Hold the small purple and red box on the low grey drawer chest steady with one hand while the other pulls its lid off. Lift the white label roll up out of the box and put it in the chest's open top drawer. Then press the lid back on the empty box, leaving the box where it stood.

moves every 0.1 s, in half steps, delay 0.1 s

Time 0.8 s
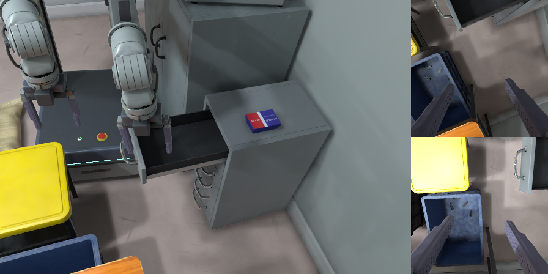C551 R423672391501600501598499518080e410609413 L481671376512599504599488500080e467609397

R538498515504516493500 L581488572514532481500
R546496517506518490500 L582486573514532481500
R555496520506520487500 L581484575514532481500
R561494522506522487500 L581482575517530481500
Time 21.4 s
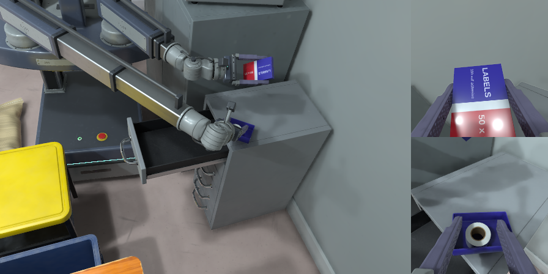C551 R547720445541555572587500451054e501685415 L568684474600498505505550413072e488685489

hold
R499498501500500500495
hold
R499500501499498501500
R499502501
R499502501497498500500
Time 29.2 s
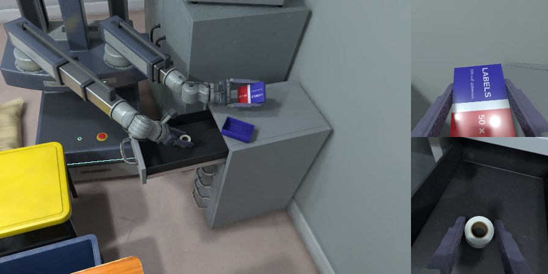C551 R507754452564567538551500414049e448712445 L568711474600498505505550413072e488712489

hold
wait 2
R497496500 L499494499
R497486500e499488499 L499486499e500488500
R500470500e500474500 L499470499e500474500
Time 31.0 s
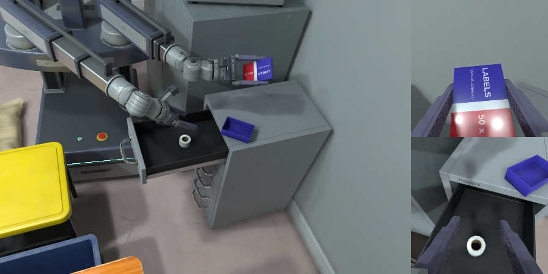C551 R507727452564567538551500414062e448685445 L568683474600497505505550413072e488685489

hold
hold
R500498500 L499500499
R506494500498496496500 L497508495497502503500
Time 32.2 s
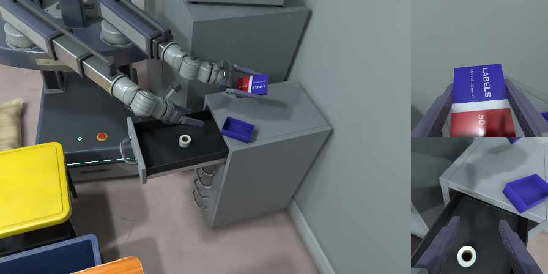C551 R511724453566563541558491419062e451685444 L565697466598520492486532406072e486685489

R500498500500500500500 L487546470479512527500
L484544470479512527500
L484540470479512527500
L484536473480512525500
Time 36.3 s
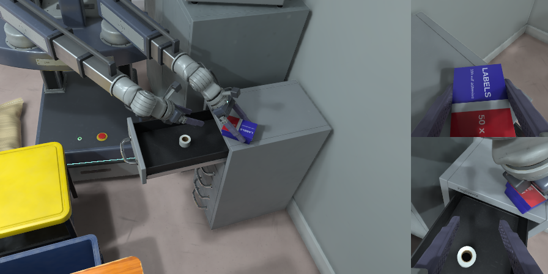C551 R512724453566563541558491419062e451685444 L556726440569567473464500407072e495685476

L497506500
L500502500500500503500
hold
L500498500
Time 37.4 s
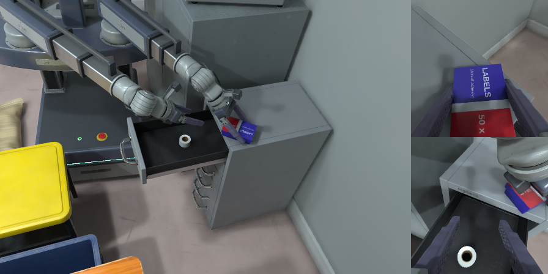C551 R511724453566563540558491419062e451685444 L556728441567569474464500407072e497685475

hold
hold
hold
R500496500 L497504500
R501482499e500482500 L497492500e504482498
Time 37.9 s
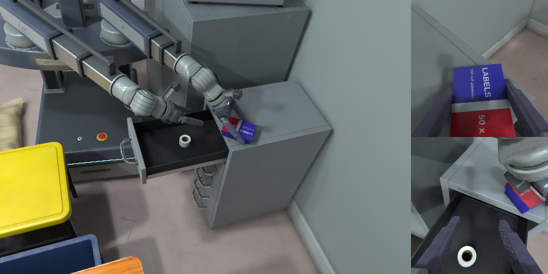C551 R511724453566563540558491419062e451685444 L555728441567570474464500407072e497685475

R501466499e500466500 L497474500e504466498
R500456500e500458500 L500460500e504458498
R497464500e500466500 L500464500e501466499
R497480500e500482500 L500480500e501482499
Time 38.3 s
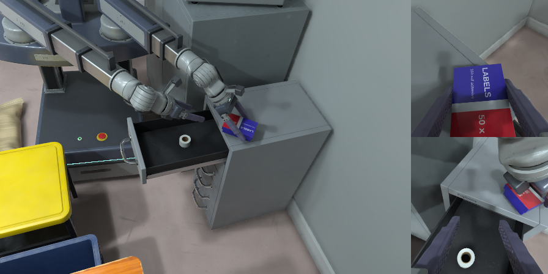C551 R512718453566563541558491419062e451679444 L555723441565572474464500407072e498679475

hold
hold
hold
L502496504500496500500
L505494507500490497500
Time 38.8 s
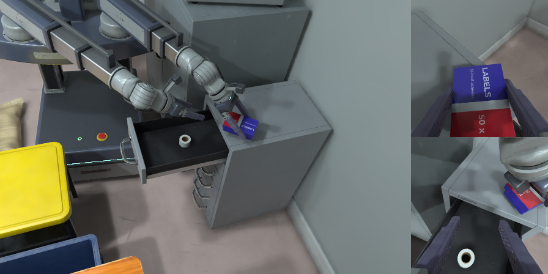C551 R511717453566563541558491419062e451677444 L555722441565572474464500407072e498677475

L510492509500484497500
L513492512501480496500
L516492515500478497500
L515492516500478497500
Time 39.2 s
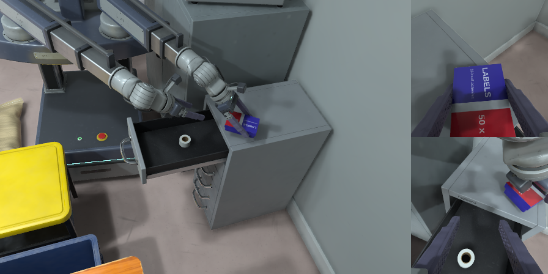C551 R511717453566563541558491419062e451677444 L558721442568571481473500404072e498677473

L517494517499476499500
L517496517500474500500
L520496520500472500500
L520496520501470499500
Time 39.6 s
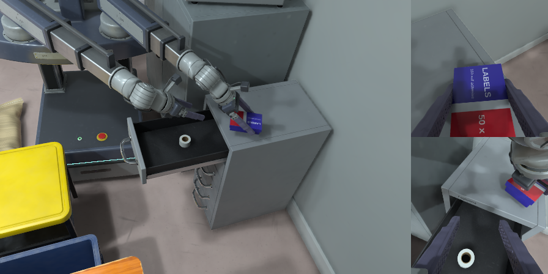C551 R511717453566563541558491419062e451677444 L561721446571570492489500401072e500677470

L518496522500470500500
L517498520500472500500
L515498519500472500500
L514498518500474500500
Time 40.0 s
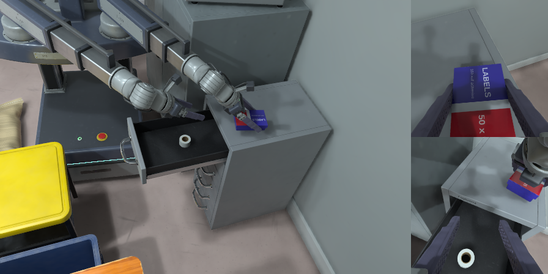C551 R511717453566563541558491419062e451677444 L565721450571570507510500400072e504677465

L514498515500476500500
L512496516500478500500
L511496512500484500500
L506496508500490500500
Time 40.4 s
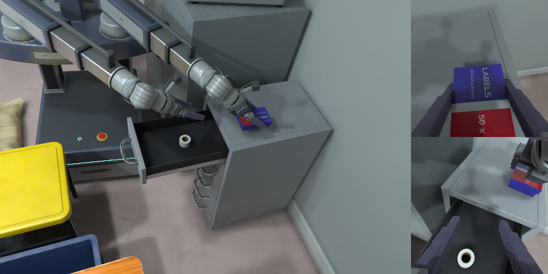C551 R511717453566563541558491419062e451677444 L568721453569570519527500404072e508677460

L502496504500494500500
hold
hold
hold
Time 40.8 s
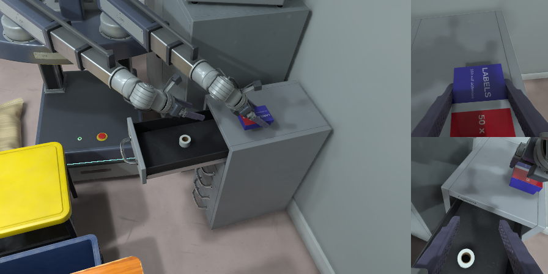C551 R511717453566563541558491419062e451677444 L569721455568570523532500405072e510677459

L506496503
L514498505
L522498509
L525496509
L526496510
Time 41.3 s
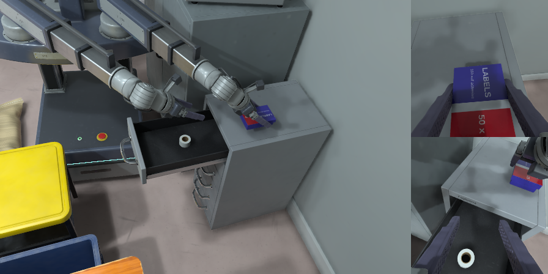C551 R511717453566563541558491419062e451677444 L572721455568570523532500405072e512677460

L526496510
L522496509
L514496505
hold
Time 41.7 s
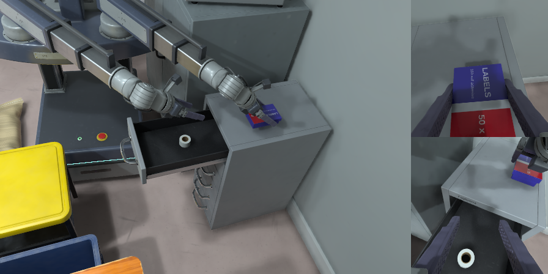C551 R511717453566563541558491419062e451677444 L577721457568570523532500405072e517677461

L501496501
hold
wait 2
R500502500 L499502499
R500516500e500518500 L499514499e500518500
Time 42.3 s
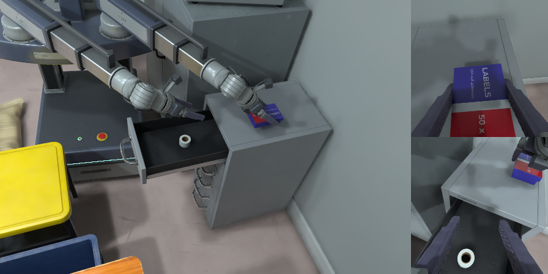C551 R511717453566563541558491419062e451677444 L578721458568570523532500405072e518677461

R499530501e500532500 L499530499e500532500
R497538500e500540500 L497536500e500540500
R497530500e500534500 L499530501e500534500
R499514499 L499514501
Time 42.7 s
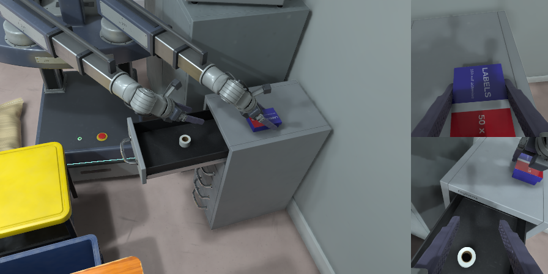C551 R511723453566563540558491419062e451682444 L578727458568570523532500405072e518682461

hold
R500498500
hold
hold
L499498499500500500510
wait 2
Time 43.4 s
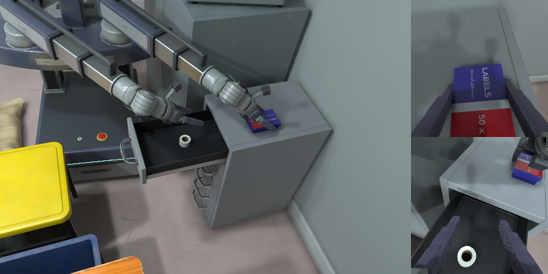C551 R512724453566563540558491419062e451684444 L578728458568570523532500405072e518684461

hold
hold
L499496501
hold
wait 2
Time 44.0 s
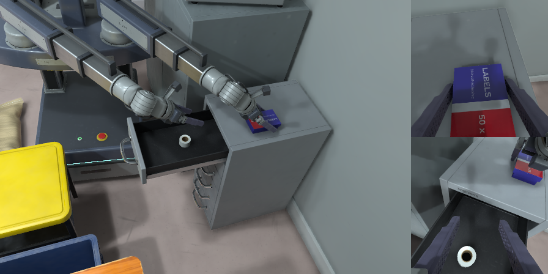C551 R512724453566563540558491419062e451684444 L578728458568570523532500405080e518684461

L499494499501500499500
L496490499503500494500
L493480496504500490500
L490468496505500483500
L484460494506500478500
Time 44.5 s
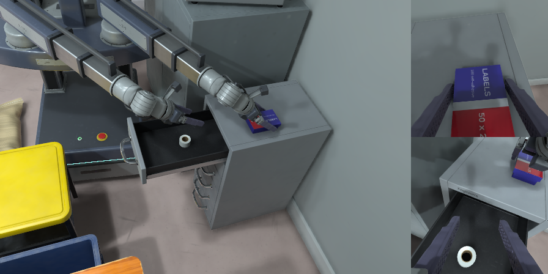C551 R512724453566563541558491419062e451684444 L577726457571566524532500405080e516684461

L478458494506500478500
L479464500505498483500
L479476505502500489500
L476486521498502493500
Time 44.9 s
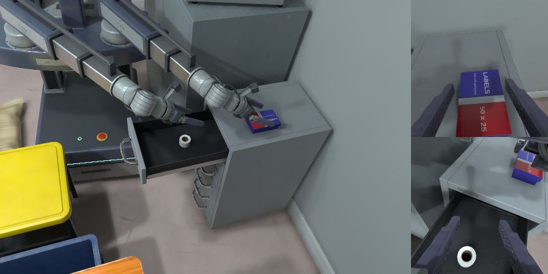C551 R512724453566563541558491419062e451684444 L574719457579555527532499405080e508684459

L470492540496504496500
L461496553496504499500
L454498558497506500500
L449496557500506500500
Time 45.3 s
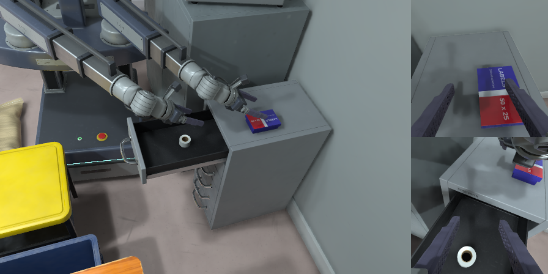C551 R512724453566563541558491419062e451684444 L567718465581554523530496405080e501684467

L451496552500506500500
L454496545500506500500
L461496538
L473496524501502499500
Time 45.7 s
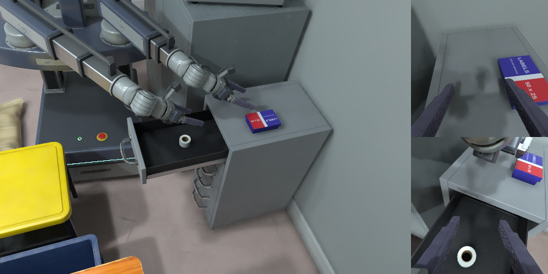C551 R511724453566563541558491419062e451684444 L558718475582553519525496403080e491684480

L488496511
hold
hold
hold
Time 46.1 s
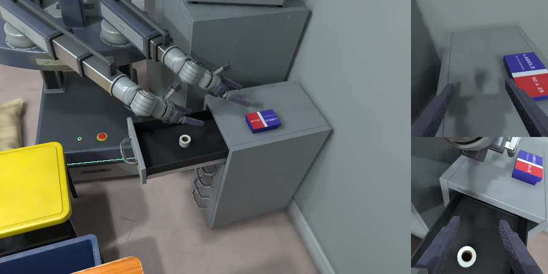C551 R511724453566563541558491419062e451684444 L555718477583553519525497403080e487684484

hold
hold
hold
hold
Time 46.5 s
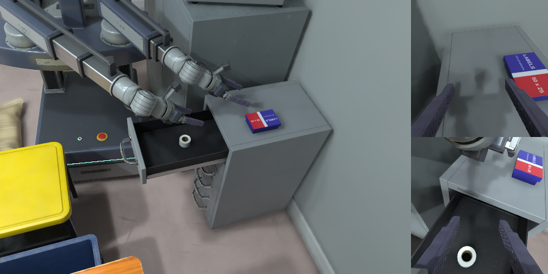C551 R511724453566563541558491419062e451684444 L555718477583553519525497403080e487684484

hold
hold
hold
hold
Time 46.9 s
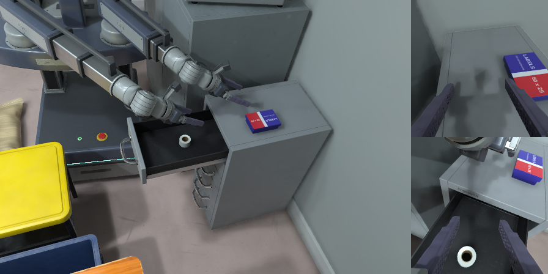C551 R511724453566563541558491419062e451684444 L555718477583553519525497403080e487684484

done
